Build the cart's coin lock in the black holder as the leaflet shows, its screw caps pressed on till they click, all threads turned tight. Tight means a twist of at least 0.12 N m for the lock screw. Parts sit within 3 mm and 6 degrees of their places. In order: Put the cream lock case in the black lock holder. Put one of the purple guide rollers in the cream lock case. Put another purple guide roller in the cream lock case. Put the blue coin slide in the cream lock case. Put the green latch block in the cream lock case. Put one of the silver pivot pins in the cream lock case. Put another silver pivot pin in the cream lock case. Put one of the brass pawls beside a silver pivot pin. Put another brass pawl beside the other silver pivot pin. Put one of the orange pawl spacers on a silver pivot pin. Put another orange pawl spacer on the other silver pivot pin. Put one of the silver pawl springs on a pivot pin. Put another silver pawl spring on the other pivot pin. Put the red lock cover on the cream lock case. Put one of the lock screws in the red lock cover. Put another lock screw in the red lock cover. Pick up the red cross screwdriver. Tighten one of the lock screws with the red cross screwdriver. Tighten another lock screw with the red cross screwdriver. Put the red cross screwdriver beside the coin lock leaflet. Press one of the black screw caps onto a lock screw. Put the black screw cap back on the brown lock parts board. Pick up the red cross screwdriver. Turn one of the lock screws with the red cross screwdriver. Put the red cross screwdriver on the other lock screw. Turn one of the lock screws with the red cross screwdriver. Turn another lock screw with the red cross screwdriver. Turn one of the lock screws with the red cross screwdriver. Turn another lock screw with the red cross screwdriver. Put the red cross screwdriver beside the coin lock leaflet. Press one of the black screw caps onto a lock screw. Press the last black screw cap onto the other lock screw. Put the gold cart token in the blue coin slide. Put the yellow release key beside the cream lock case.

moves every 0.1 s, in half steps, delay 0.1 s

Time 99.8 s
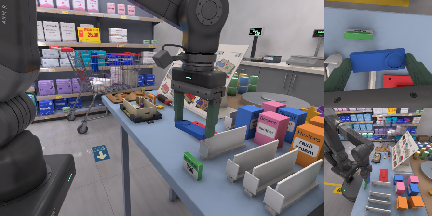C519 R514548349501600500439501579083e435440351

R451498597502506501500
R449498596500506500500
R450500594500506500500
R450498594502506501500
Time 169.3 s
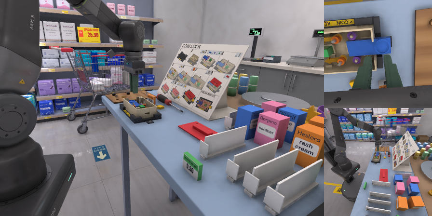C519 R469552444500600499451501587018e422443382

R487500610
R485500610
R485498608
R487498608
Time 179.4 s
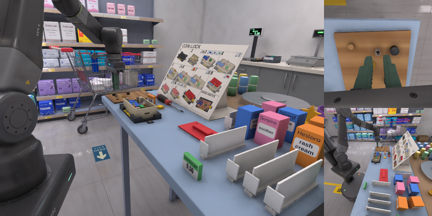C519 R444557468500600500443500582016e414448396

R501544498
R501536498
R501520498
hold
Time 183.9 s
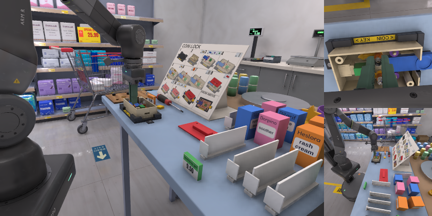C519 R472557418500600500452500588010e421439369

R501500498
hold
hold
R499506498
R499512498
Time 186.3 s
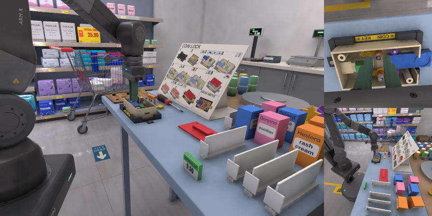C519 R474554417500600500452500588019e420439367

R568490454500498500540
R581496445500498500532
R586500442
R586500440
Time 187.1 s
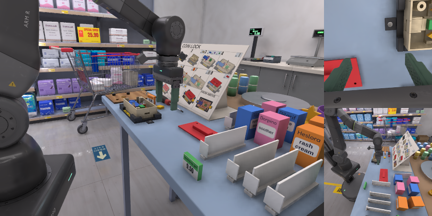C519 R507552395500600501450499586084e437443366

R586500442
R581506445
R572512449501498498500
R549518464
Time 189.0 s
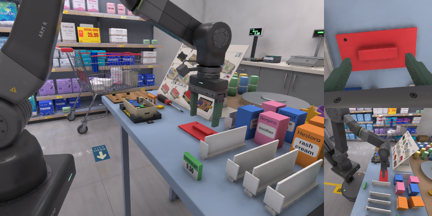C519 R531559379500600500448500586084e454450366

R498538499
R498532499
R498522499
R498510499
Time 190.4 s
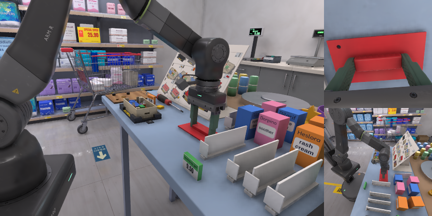C519 R531566379500600500448500586071e458452367

R498472501
R491452504
R480436511
R465436524
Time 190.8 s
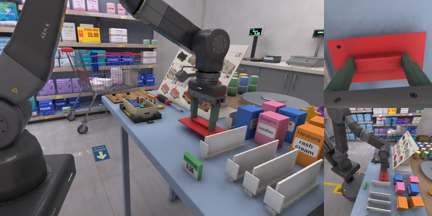C519 R529558380500600500448500586071e453449366

R448450538500502500500
R435470551
R424486558500502500500
R419496563
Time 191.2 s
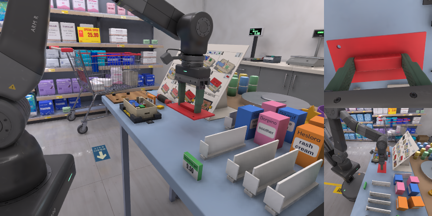C519 R516550391500600500449500586071e441444366

R417498563500502500500
R417498563
R417498563502502501500
R417500563
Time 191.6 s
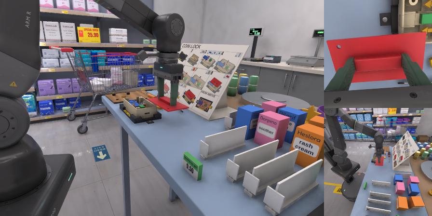C519 R499550404501600500450501587071e430441368

R417498561
R422498558499502502500
R430498552
R448502538
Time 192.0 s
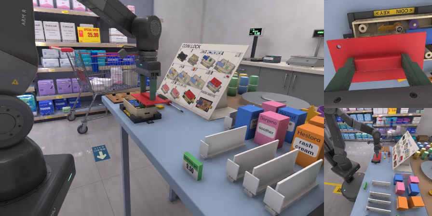C519 R482550417500600499451501587071e423440369

R469504523502500501500
R487506509
R496502501
hold
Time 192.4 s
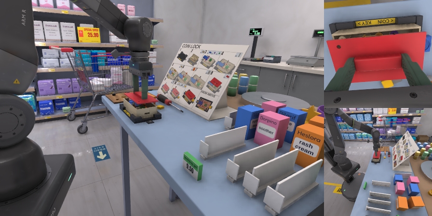C519 R478551420500600500451500587071e422440369

hold
hold
hold
R501500498
hold
hold
R501498498
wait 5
R495504497
R493510494
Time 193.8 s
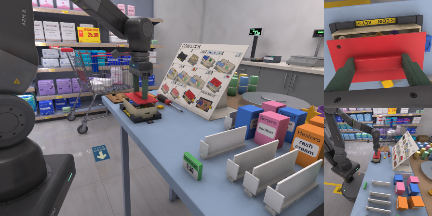C519 R478552420500600500451500587071e422440369

R495512495
R497512497
R498512499
R498510499
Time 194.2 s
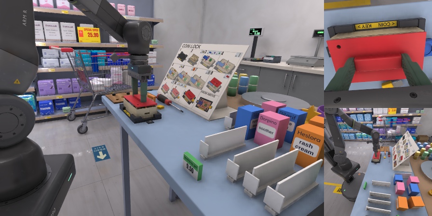C519 R477555420500600500451500587071e423440370

R501506498
hold
hold
hold
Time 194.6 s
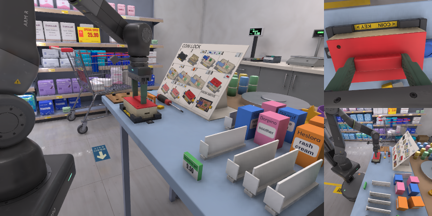C519 R478556420500600500451500587071e423440371

R499498498500500500510
R499498498500500500506
hold
hold
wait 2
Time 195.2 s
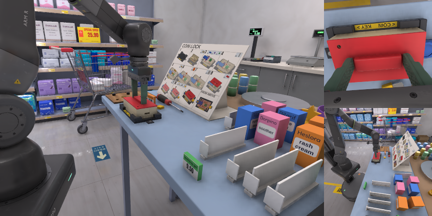C519 R477556420500600500451500587077e423440371

R500496500
R500486500
R499480498
R499478498
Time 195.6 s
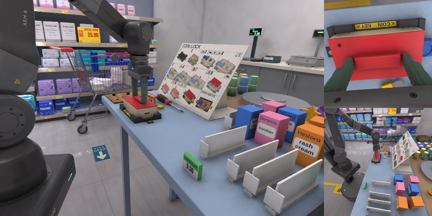C519 R477553420500600500451500587077e422440370

R501484498
hold
hold
hold
R500490515500500500460
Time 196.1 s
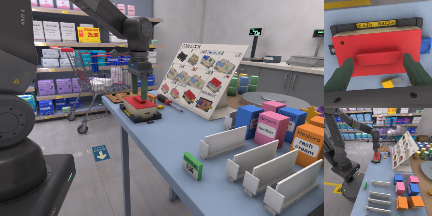C519 R478551420500600500451500587077e421439369

R501484535500500500460
R501486566500500500460
R502492592500500500460
R504498609500500500477
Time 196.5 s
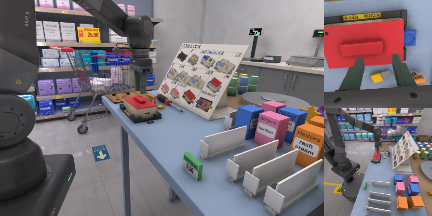C519 R478549433500600499451500587037e424442376

R505500611
R503500611
R503498611
R503498611
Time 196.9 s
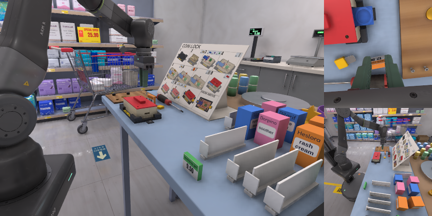C519 R479549457500600499452501587020e428449392

R504502609
R504514600
R502526583
R502534554
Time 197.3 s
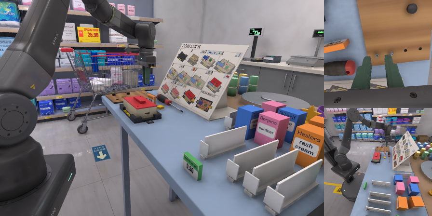C519 R480552479500600499452501587020e432459408

R501534525
R500522506
R498506499
hold
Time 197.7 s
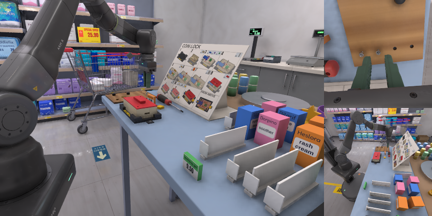C519 R480557482500600500452500587020e433462411

hold
R497516497
R496534499
R498540499
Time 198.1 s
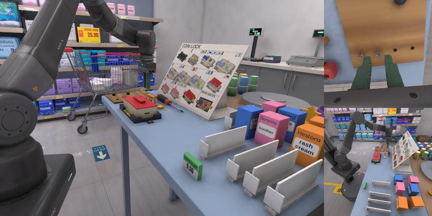C519 R480561482500600500452500587020e433463412

R499530498
R499516498
hold
hold
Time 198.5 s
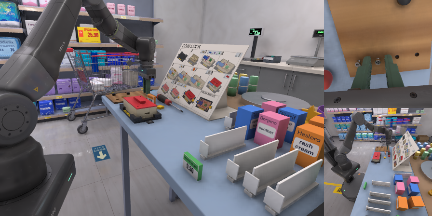C519 R480565483500600500452500587020e433464414

hold
R499498498500500500479
hold
hold
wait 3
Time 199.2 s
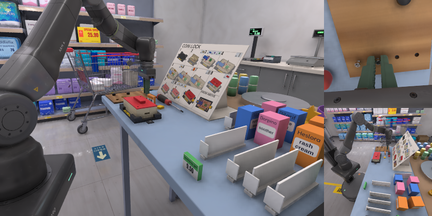C519 R480565482500600500452500587008e433464414

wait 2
R501490498
R501478498
R500458494
R498440485
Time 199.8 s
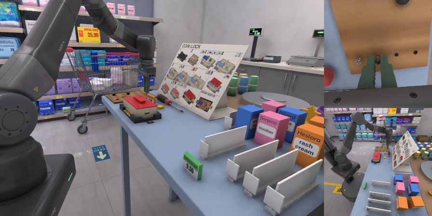C519 R480561482500600499452500587008e433463412

R496434468
R495442443
R493458417
R495478397
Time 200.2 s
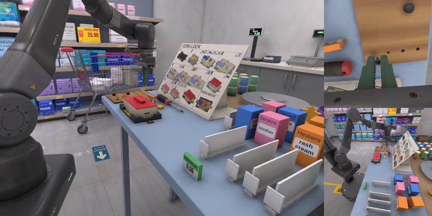C519 R479549471500600500451500587008e430454401

R493492386
R492498384500500500500
R492498390
R494498399
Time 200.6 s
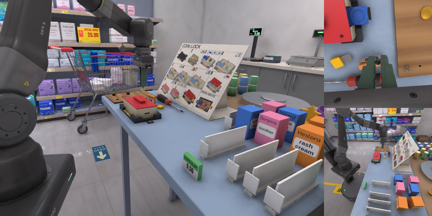C519 R478548448500600501452500587008e426445384

R496502422
R497506451
R498506477
hold
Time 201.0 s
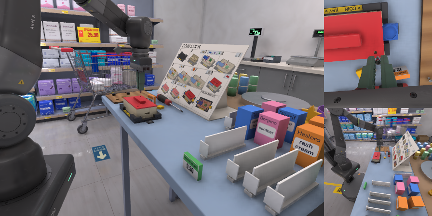C519 R477549436500600500451500587008e424442377

hold
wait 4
R499506498
R497514495
R497516497
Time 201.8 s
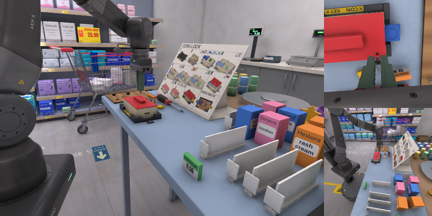C519 R477550436500600500452500587008e424442378

R499514498
R499512498
R499510498
R499506498
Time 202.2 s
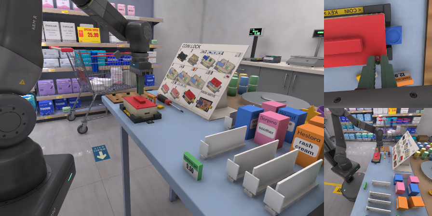C519 R477554436500600500452500587008e425443379

hold
hold
hold
R501504498
R501508498
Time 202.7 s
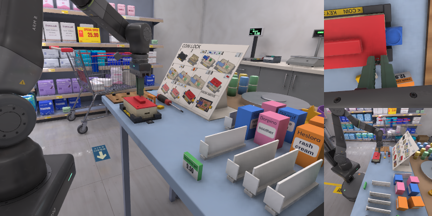C519 R477554436500600500452500587008e425443380

R501506498
R499502498
hold
hold
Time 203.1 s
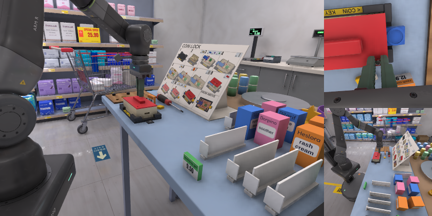C519 R477556436500600500451500587008e425443380

R499498498500500500513
hold
hold
hold
hold
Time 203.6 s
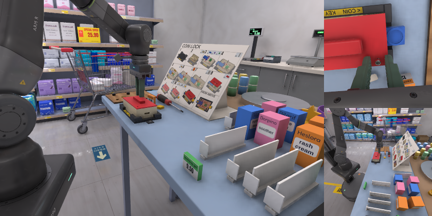C519 R477555436500600500451500587021e425443380

R501500498
R501492498
R501476498
R500472506
R503482521
R508496548
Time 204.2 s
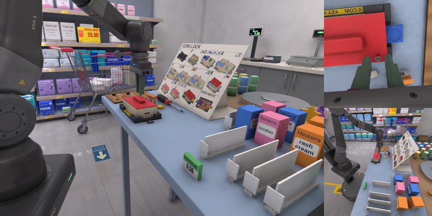C519 R477552437500600500452500587021e425443380

R513500576
R518502596
R519502605
R517506604
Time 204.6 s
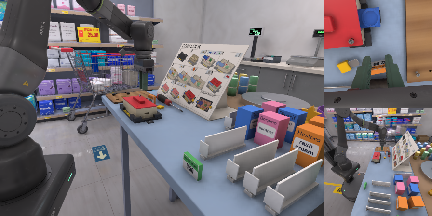C519 R480552454500600499451500587021e430450393

R517510600
R514516580
R509522552
R504518524
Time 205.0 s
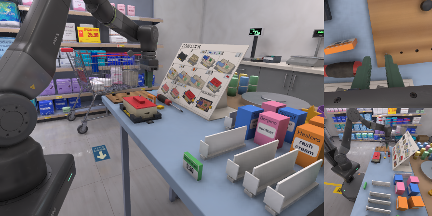C519 R483555474500600499451501587021e434459406

R502508507
hold
hold
hold
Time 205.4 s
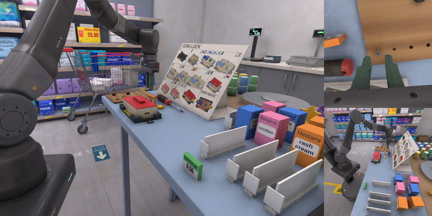C519 R484557476500600500452500587021e434460407

R499518498
R501534498
R501540498
R501530498
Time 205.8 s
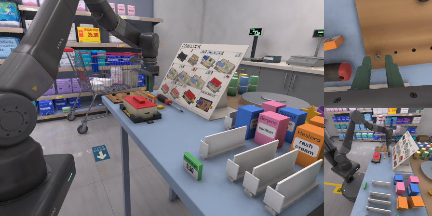C519 R484563476500600500451500587021e435461409

R499516498
hold
R499500498
hold
R501498498500500500479
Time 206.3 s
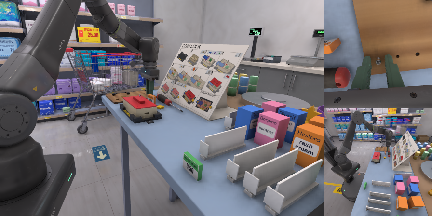C519 R484565476500600500451500587021e435462410

hold
R498498499
hold
R499496498
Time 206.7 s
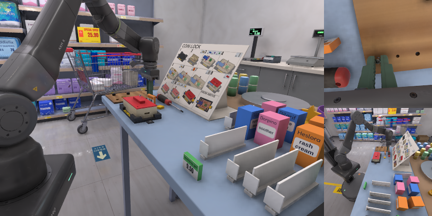C519 R484565476500600500452500587008e435462410

R499486498
R499472498
R500452494
R499438487
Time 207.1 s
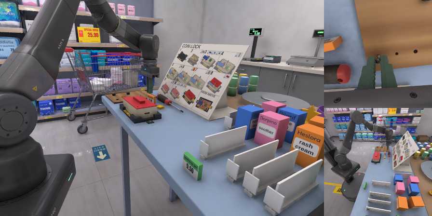C519 R484560475500600500451500587008e435460408

R497432472
R494436453
R493452428
R491472411
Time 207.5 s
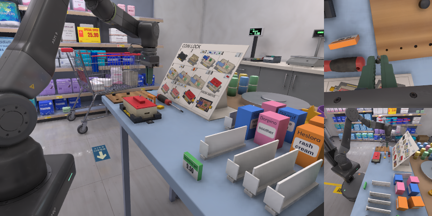C519 R483547466500600500452500587008e431453398

R490488400
R489496394
R489498394
R489498394
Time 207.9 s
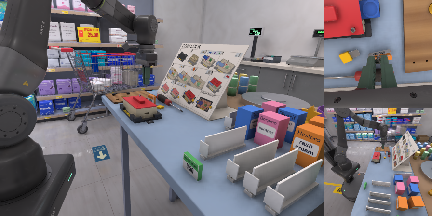C519 R481546444500600500452500587008e427444382

R489498394
R491500394
R491500394
R491500394
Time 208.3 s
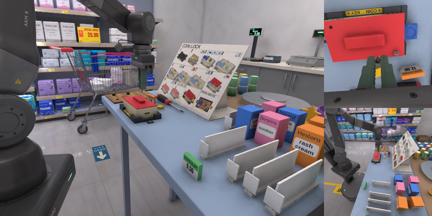C519 R480546422500600500452500587008e421439368

R491502402
R491506419
R494514447
R498518470
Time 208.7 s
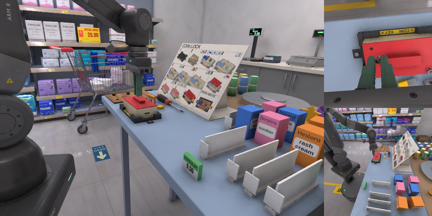C519 R478547405500600500452500587008e416437359

R501512490
hold
R500500500
hold
hold
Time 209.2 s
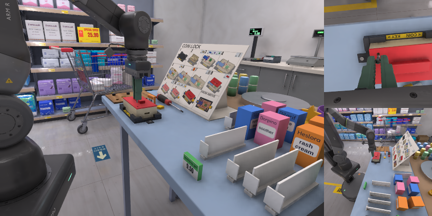C519 R478549404500600500451500587008e417437359

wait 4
R502506499
R502514499
R502518499
R500514500
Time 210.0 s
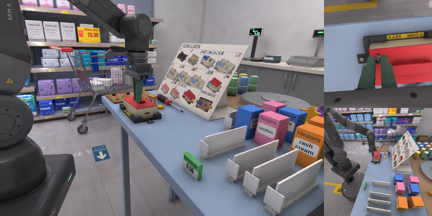C519 R478552404500600500451500587008e418438360

R500512500
R499512498
R499508498
hold
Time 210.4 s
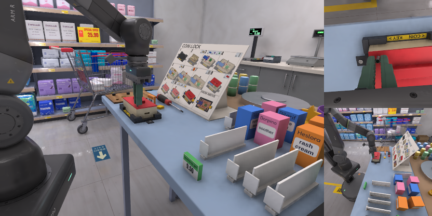C519 R478554404500600500451500587008e419438362

hold
R500504500
R500508500
hold
R501502498
